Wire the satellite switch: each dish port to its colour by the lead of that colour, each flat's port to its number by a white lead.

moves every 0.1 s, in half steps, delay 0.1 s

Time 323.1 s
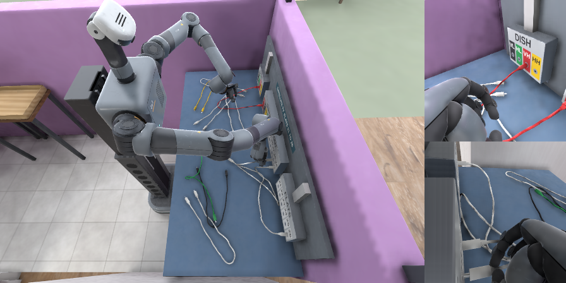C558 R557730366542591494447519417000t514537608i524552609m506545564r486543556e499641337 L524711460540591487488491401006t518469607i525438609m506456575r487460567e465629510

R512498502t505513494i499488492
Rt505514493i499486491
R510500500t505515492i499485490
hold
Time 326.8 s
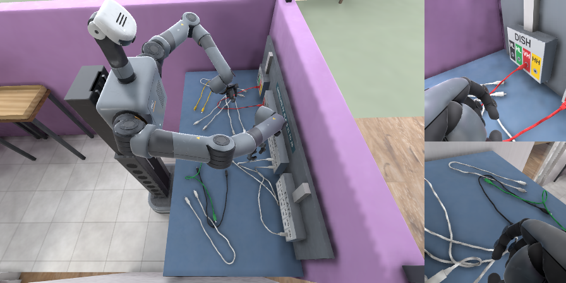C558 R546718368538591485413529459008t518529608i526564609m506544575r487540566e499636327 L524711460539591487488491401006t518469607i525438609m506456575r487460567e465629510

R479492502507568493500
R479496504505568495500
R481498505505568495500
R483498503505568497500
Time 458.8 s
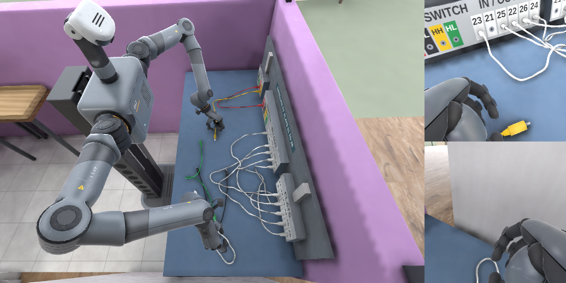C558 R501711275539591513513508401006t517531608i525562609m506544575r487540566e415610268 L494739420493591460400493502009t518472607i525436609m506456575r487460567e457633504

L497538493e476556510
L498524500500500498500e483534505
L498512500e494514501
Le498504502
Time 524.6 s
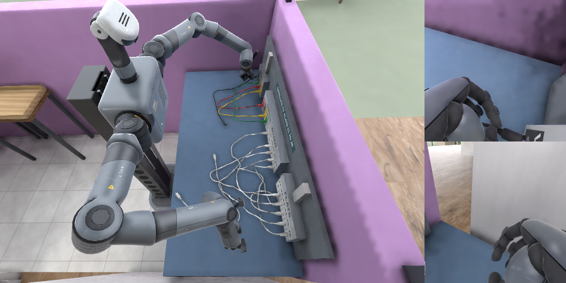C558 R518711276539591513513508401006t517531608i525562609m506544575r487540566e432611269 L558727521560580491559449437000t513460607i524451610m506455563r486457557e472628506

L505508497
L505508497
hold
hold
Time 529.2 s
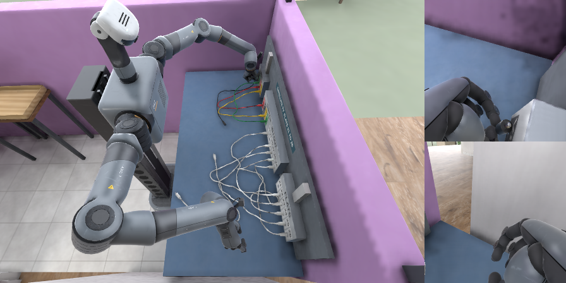C558 R518711276539591513513508401006t517531608i525562609m506544575r487540566e432611269 L564729520560579492559449437000t514460607i524451610m506455563r486457557e476632502

L477504506
hold
L496502501
hold
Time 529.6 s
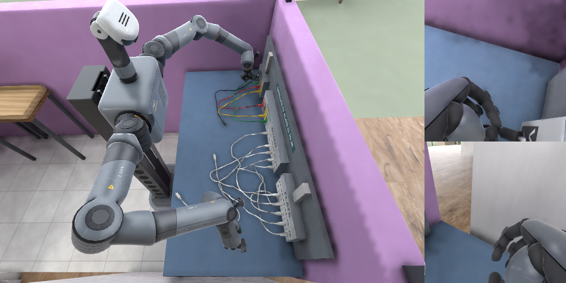C558 R518711276539591513513508401006t517531608i525562609m506544575r487540566e432611269 L560729521560579491559449437000t514461607i524451609m506455564r486457557e474630505

hold
hold
hold
L490502500
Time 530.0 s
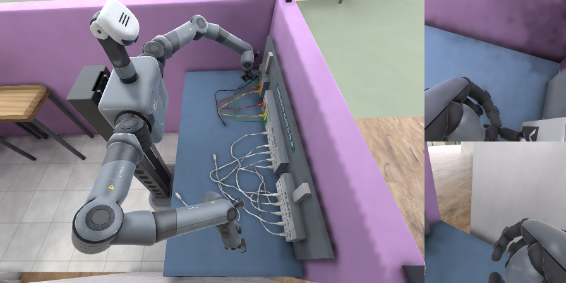C558 R518711276539591513513508401006t517531608i525562609m506544575r487540566e432611269 L560729521560580492559449437000t514461607i524451609m506455564r486457557e474630505

L480500498
L476494500
L478488500t504493497i500507495
L486490499t504492496i499508494
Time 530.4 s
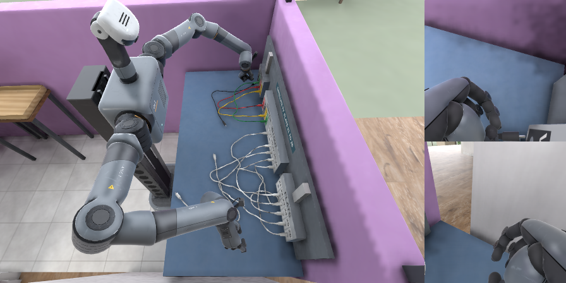C558 R518711276539591513513508401006t517531608i525562609m506544575r487540566e432611269 L556729521560580492559449437000t515460606i524453608m506455564r486457557e471628506

L494498499t504490495i499509493
Lt503496499i500501498m500500501r500501501
Lm500500503r500501502
Lt504495498i500503497m500501503r500501503
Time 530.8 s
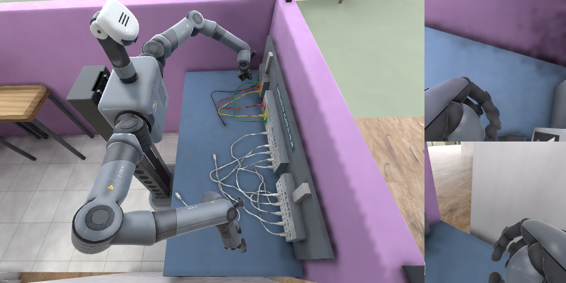C558 R518711276539591513513508401006t517531608i525562609m506544575r487540566e432611269 L554727521560580492559449437000t515459606i524453608m506455564r486457557e470626507

Lt504492496i500507495m500500499r500500499
Lt503496498i500503498m500500497
Lt502501500i500499500
Lt502502500m500500501r500500501
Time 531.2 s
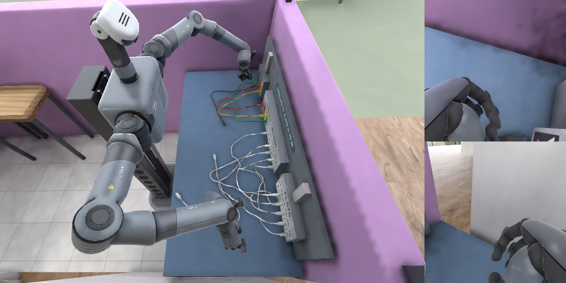C558 R518711276539591513513508401006t517531608i525562609m506544575r487540566e432611269 L554727521560580492559449437000t515458606i524451608m506456564r486458557e470627507

Lm500500503r500501503
L496500499m500500504
L476494498504506503500t501503500i500496500m500500504r500501503
L452490493509514506500t501508501i501489501m500500506r500501505
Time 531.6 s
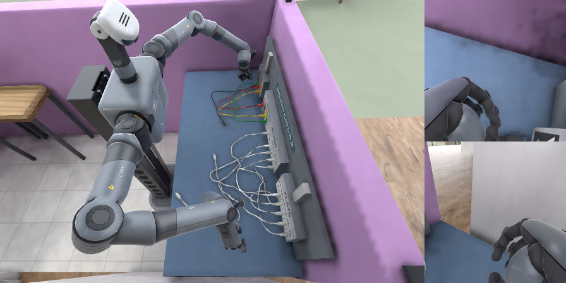C558 R518711276539591513513508401006t517531608i525562609m506544575r487540566e432611269 L554727521560580491559449437000t516461607i524450608m506456566r487458559e469626508

L429490489516520511500t500511501i501486501m500500507r500500506e465456516
L411496486522524514500t500509501i501489501r500501505
L404502482522526514500
L402506482522526512500m500500501
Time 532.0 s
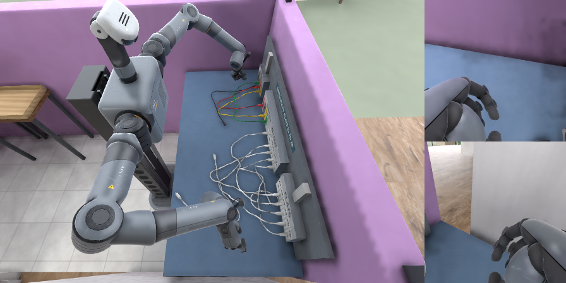C558 R518711276539591513513508401006t517531608i525562609m506544575r487540566e432610269 L540725519553584493552461424008t516471607i525437609m506456574r487459566e463619511

L403510484524526513500
L403516484524526511500t501499500i500501500
L405524484523524510500
L412530484523524508500
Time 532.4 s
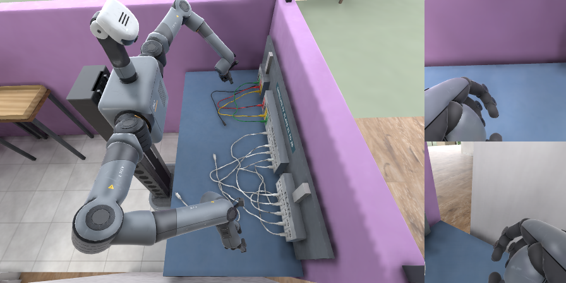C558 R518711276539591513513508401006t517531608i525562609m506544575r487540566e432610269 L518727515545589499538479410010t517472608i526435609m506456575r487460567e453615514

L435534488517518505500
L461534493509510504500
L482524497
L496512499502500500500
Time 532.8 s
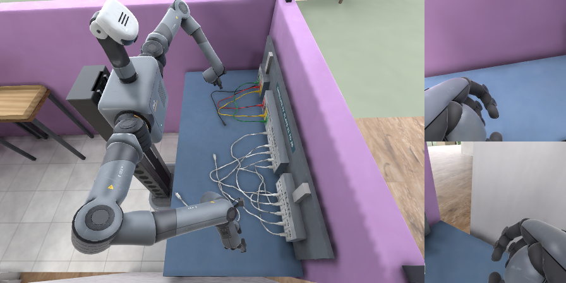C558 R518711276539591513513508401006t517531608i525562609m506544575r487540566e432610269 L504734513541591504527492404009t517471608i526436609m506456575r487460567e452617515

hold
hold
L514514499
L529530499
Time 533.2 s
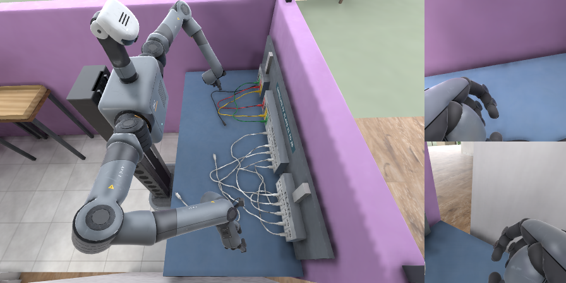C558 R518711276539591513513508401006t517531608i525562609m506544575r487540566e432610269 L503735513541591505526493404009t517471608i526436609m506456575r487460567e453618515

L529544499
L518550499
L510540500
L502524500
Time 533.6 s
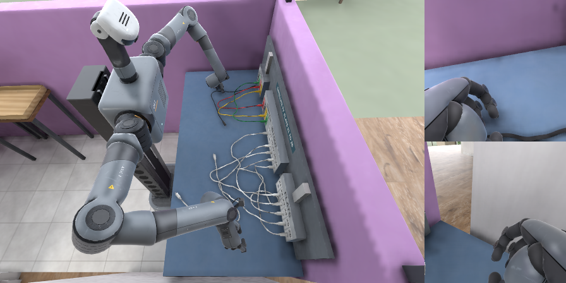C558 R518711276539591513513508401006t517531608i525562609m506544575r487540566e432610269 L508743513541591505526493404009t517471608i526436609m506456575r487460567e462624512

hold
hold
hold
hold
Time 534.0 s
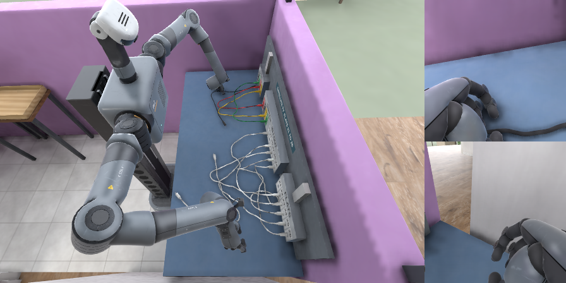C558 R518711276539591513513508401006t517531608i525562609m506544575r487540566e432610269 L509746513541591505527493404009t518471607i526436609m506456575r487460567e463626511

L500508500t499497501i499505500
L500510502t499497500
Li499505500
Li499505500
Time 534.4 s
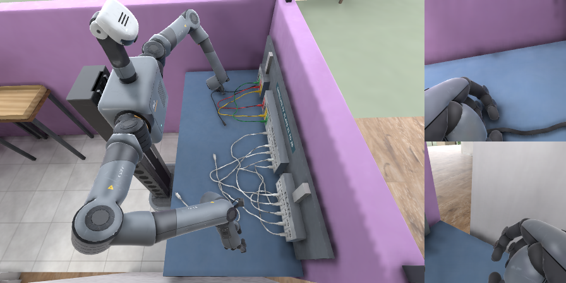C558 R518711275539591513513508401006t517531608i525562609m506544575r487540566e432610269 L509746512541591505526493404005t518470607i525439609m506456575r487460567e463626511

Lt499498501i499505500
Li499505500
Lt499497501i499505500
Lt499497501i499504500
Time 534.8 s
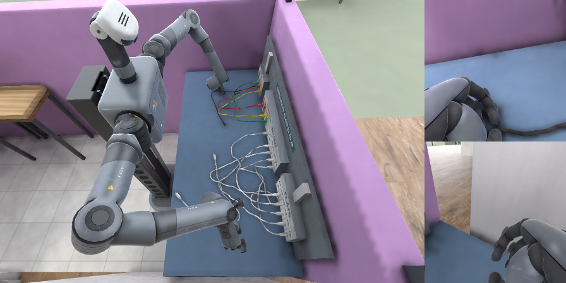C558 R518711275539591513513508401006t517531608i525562609m506544575r487540566e432610269 L509746513541591505527493404001t518468607i525445609m506456575r487460567e463626511

Lt500497501
Lt499497501
Lt499497501i500502499
Lt499497501i500504499
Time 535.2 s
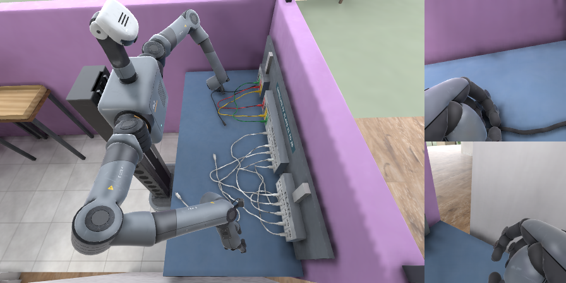C558 R518711275539591513513508401006t517531608i525562609m506544575r487540566e432610269 L509746512541591505526493404000t518465606i524449609m506456575r487460567e463626511

Lt499497501
L499508504t499500501i500501500
L499500504t499498500i500503498m500500499
L500488502t500494498i500506496m500500497r500500497
L500470502t500491496i499509494
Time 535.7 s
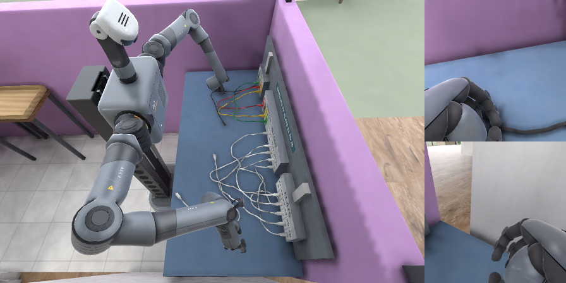C558 R518711275539591513513508401006t517531608i525562609m506544575r487540566e432610269 L509745513541591505527493404000t518465607i524450609m506456575r487460567e463626511

L500458500t500494498i500507496m500500497r500500497
L498472500t500496499i500505497m500500497r500500497
Lm500500497r500500497
L500502500m500500497r500500497
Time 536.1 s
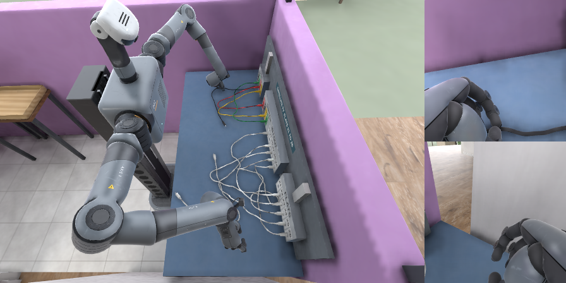C558 R518711276539591513513508401006t517531608i525562609m506544575r487540566e432610269 L508739513541591505527493404000t518464608i524450610m506456571r487460563e459621513

Lm500500497r500499497
Lm500500497
Lm500500497r500499499
Lr500499499
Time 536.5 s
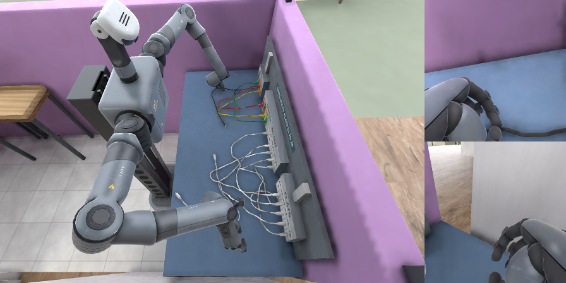C558 R518711276539591512513508401006t517531608i525562609m506544575r487540566e432610269 L509739513541591505527493404000t518464608i524450610m506456567r487459559e459621513

L492502499500498500500r500499499
L482502497500496500500
L465502493500492500500
L449500491500486500500
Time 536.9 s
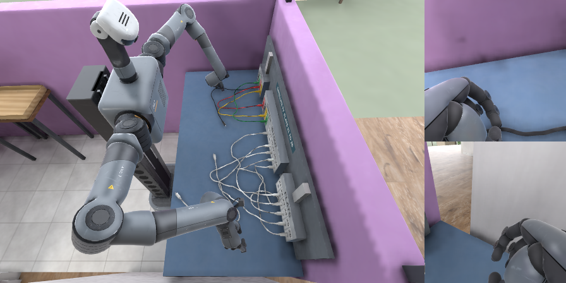C558 R518711276539591513513508401006t517531608i525562609m506544575r487540566e432610269 L507739512541591505528493404000t518464608i524450610m506456565r487458558e458621514

L439500489500482500500
L439502489500482500500
L441502489500482500500
L441502489500482502500
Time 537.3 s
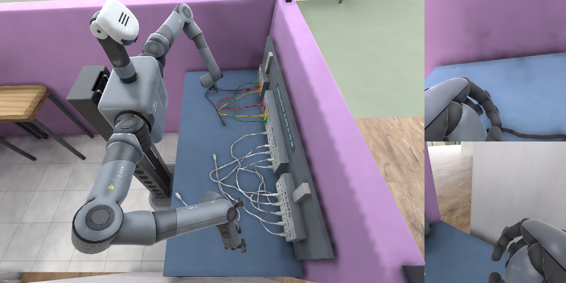C558 R518711276539591513513508401006t517531608i525562609m506544575r487540566e432610269 L495738510540591510539493408000t518464608i524450610m506456565r487458558e454621515

L439502489500482502500
L439504487500482500500
L441504487500484500500
L441504489502482500500
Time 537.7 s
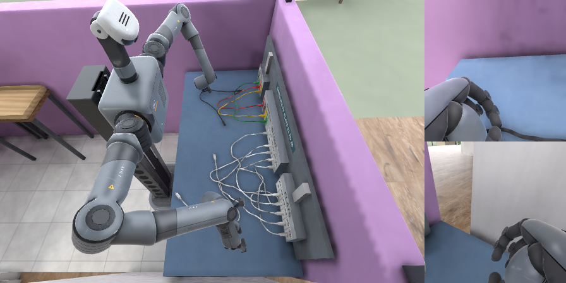C558 R518711276539591513513508401006t517531608i525562609m506544575r487540566e432610269 L482738508538591515551493414000t518464608i524450610m506456565r487458558e451622516

L443508489502482502500e502504500
L449512489500484502500e506504499
L467516494500490500500
L484522497
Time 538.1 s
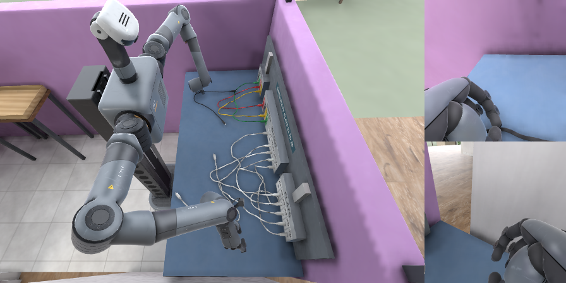C558 R518711276539591513513508401006t517531608i525562609m506544575r487540566e432611269 L470739506536591520561494421000t518464608i524450610m506456565r487458558e451623516

L496522499
L500516500
L502508500
hold
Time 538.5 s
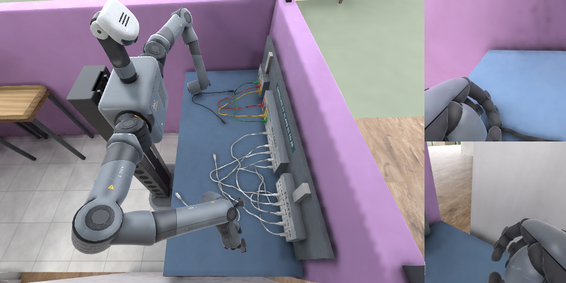C558 R518711276539591513513508401006t517531608i525562609m506544575r487540566e432611269 L467743506535591521562494422000t518464608i524450610m506456565r487458558e454626516

hold
Li500504497m500500501
L500504500t499505507i501493506m500500503r500501503
Lt498520514i502474514m500501507r500502506
L500504500t499531514i503465513m500501508r500501508
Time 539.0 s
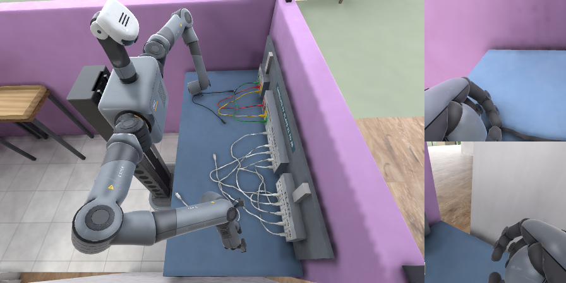C558 R518711276539591513513508401006t517531608i525562609m506544575r487540566e432611269 L468743506535591521562494422000t518464609i524449611m506456566r487458558e454626516

Lt500526508i503469507m500500506
Lt499525503i503473503r500500503
Lt498519500i502477501
Lt499507500i502476499m500500501
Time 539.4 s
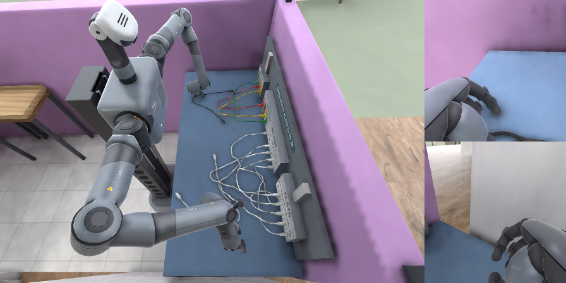C558 R518711275539591513513508401006t517531608i525562609m506544575r487540566e432611269 L468742505536591522562494422039t518494623i526422624m506457574r487460566e454626516

L499518508t500499500i502479498
L497518508t500495501i502485498
R501498506 L497518508t500497501
Lt499491501i499510502m500500499
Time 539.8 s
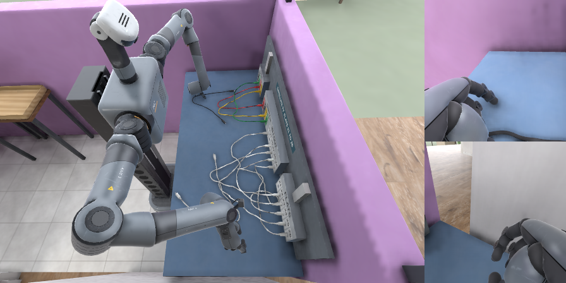C558 R518711275539591513513508401006t517531608i525562609m506544575r487540566e432611268 L468742505536591522562495422058t518503623i529399624m506457575r487460567e455626515

R502502502 L503516505t499485501i498520502m500500497r500500497
L511516506t499480501i498525502
L519514508m500500497r500500497
L525516507m500500497r500500497
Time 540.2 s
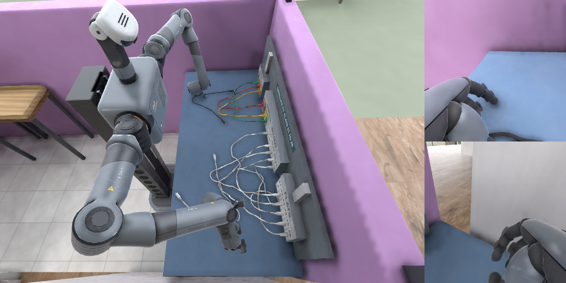C558 R518711275539591513513508401006t517531608i525562609m506544575r487540566e432611269 L468742505535591522563495422053t518499624i528403624m506456572r487460564e454626516

R503500505 L529518507t500488500i499516500m500500497r500500497
R503500505 L531518508m500500497r500500497
L533518510t501498500i500505500m500500497r500500497
L531516510t500503500i500499500m500500497
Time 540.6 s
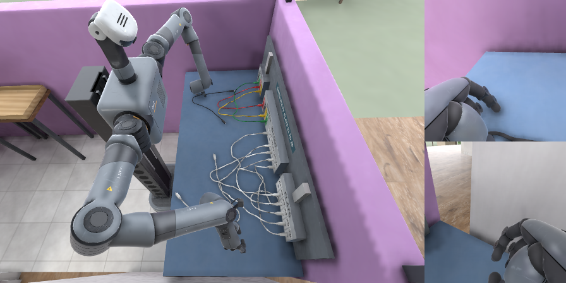C558 R518711275539591513513508401006t517531608i525562609m506544575r487540566e432611269 L471742506536591522563494422032t517486624i527418625m506456569r487460561e454625515

L531516510t500506500i500496500m500500497r500499498
R504502503 L531514508t500507500i501495500m500499499r500498499
R504502503 L527504507t500507500m500499501r500499501
L517478505i500498500m500500503r500500503
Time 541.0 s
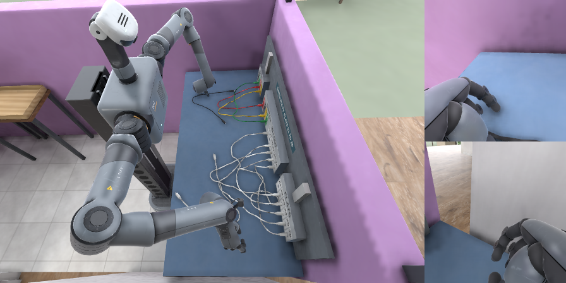C558 R518711275539591513513508401006t517531608i525562609m506544575r487540566e432611269 L476742507535591522563494422037t517489624i527415625m506456565r487459558e456625515

L505448505498500500500t500506500i501496500m500501508r500501508
L498428500m500501508r500502507
L496430497r500501505
R500502500 L498460500
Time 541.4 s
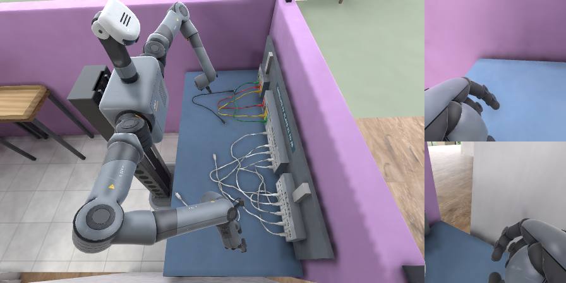C558 R518711276539591512513508401006t517531608i525562609m506544575r487540566e432611268 L479732508535591521563493422046t517496624i527411625m506457573r487460565e448619517

hold
R504504503 L504506501
hold
L502500500t500499498i500504495
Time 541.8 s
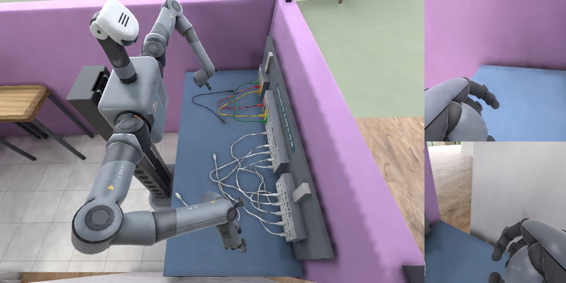C558 R518711276539591512513508401006t517531608i525562609m506544575r487540566e432611269 L479727507535591521563493422048t517497624i527410625m506457575r487460567e443616518

R496502497 L510496500500502500500t500495494i500509488
L522494502500506500500t500489485i499511485
L536498505500510500500t500489486i499510490
L546502506500510500500t500490490i499510495
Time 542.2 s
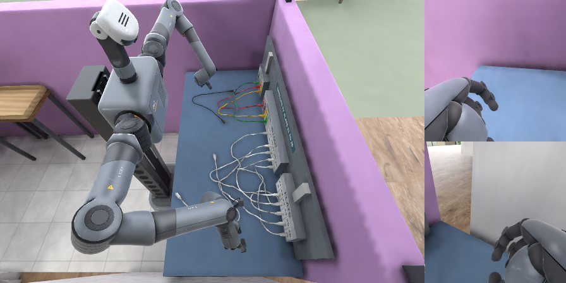C558 R518711276539591513513508401006t517531608i525562609m506544575r487540566e432611269 L481726508536591520561493421035t517490617i527421613m506457575r487460567e443616518

L550506507500510500500t500490497i499510499e525498495
L548508507500512500500t500490499i499511500
L546510506500512500500t500490500i500505500
L544510504500512500500i500504500
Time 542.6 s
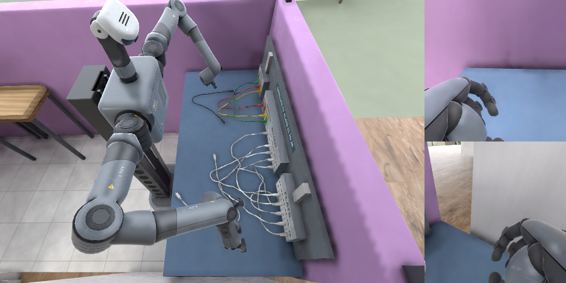C558 R518711276539591513513508401006t517531608i525562609m506544575r487540566e432610269 L491726509537591517554494416016t517477608i526433609m506457575r487460567e448616516

L544512506500510498500t500501500i500502499
L546514506500510498500t500504499i499505498m500500499r500500499
L544516506500510500500t500502500i500501500m500499500r500499500
L544518506500512500500t500497500
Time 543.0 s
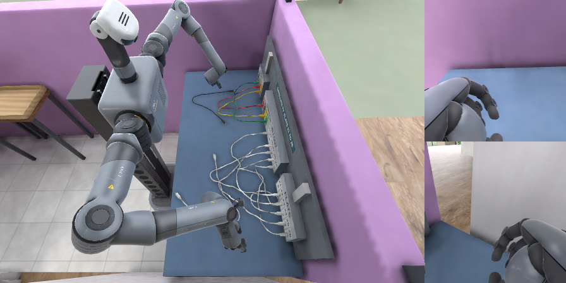C558 R518711276539591513513508401006t517531608i525562609m506544575r487540566e432610269 L501729510539591514547493412010t517474608i525438608m506457575r487460567e453618515

L542522506500512500500t500496500
L536524505500510500500t500499499i500501499
L524524502t501497498i500504498m500500498r500500498
L514520501t500498500i500499500m500501500r500501500
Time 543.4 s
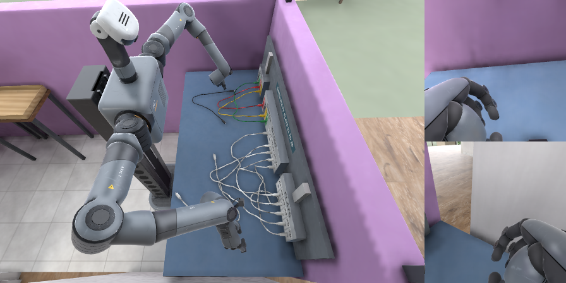C558 R518711276539591513513508401006t517531608i525562609m506544575r487540566e432610269 L510733511539591511540494409008t517472607i525438609m506456575r487459567e458620513

L504512501t500498500i500501500m500501500r500501500
Lt499499501i500498501m500500501
hold
hold
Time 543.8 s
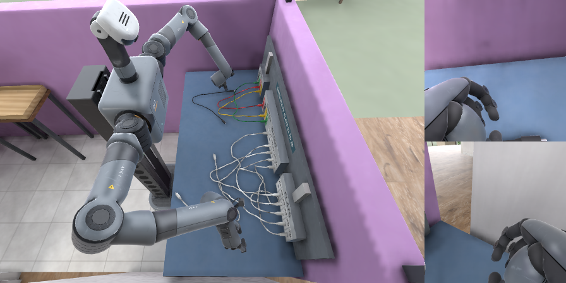C558 R518711276539591513513508401006t517531608i525562609m506544575r487540566e432610269 L512735511539591511540494408005t517469607i525439608m506457574r487460566e461622512

L518514499500502500500e518506491
L535530496500504500500e536514482
L537544497500504500500
L525550498500504500500
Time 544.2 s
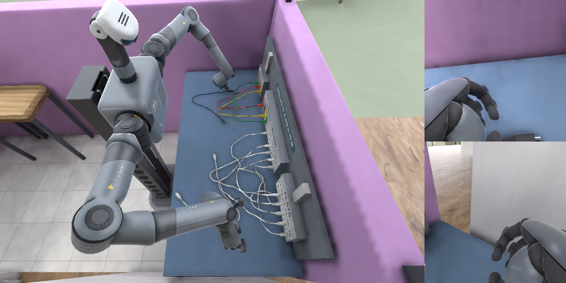C558 R518711276539591513513508401006t517531608i525562609m506544575r487540566e432610269 L515738511540591510538493408006t517469608i525438608m506456575r487460566e464624511

L513540498
L504524499
L500512500
Lt500501501
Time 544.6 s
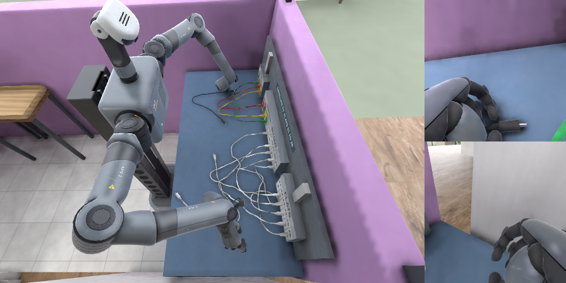C558 R518711276539591513513508401006t517531608i525562609m506544575r487540566e432610269 L519746510540591509537493407005t517469607i525438609m506456575r487460566e470629508

Lt500501501
hold
Lt500499501i500502500
Lt500497501i500504500
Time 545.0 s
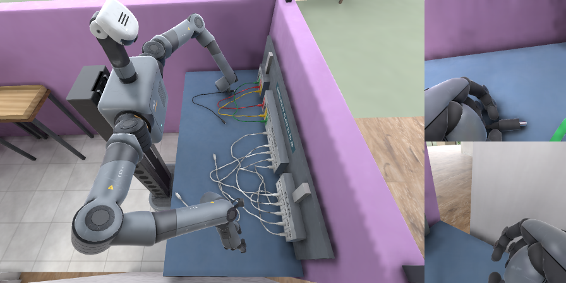C558 R518711275539591513513508401006t517531608i525562609m506544575r487540566e432610269 L519746510540591509537493407005t518469606i525438608m506456575r487460566e470629508

Li499504500
Lt499497501i499504500
Li500504500
Lt499498501i500505500
